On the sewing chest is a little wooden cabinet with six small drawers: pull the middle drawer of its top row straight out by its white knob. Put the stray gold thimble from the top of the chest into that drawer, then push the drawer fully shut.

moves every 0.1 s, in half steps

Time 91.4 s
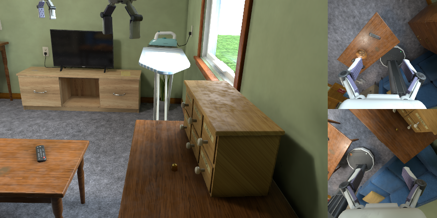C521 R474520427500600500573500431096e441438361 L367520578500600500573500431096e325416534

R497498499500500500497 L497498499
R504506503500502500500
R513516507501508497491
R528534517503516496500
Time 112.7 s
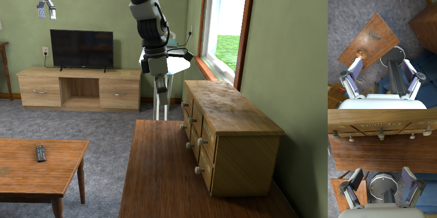C521 R502568449518598502510500400096e458450415 L367520578500600500573500431096e325415534

hold
hold
hold
hold
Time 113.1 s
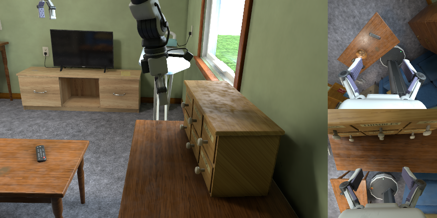C521 R502568449517598502510500400096e458450415 L367520578500600500573500431096e325415534

hold
hold
hold
hold
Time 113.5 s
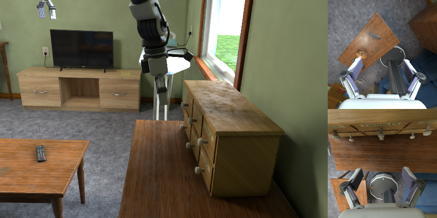C521 R502568449517598502510500400096e458450415 L367520578500600500573500431096e325415534

done
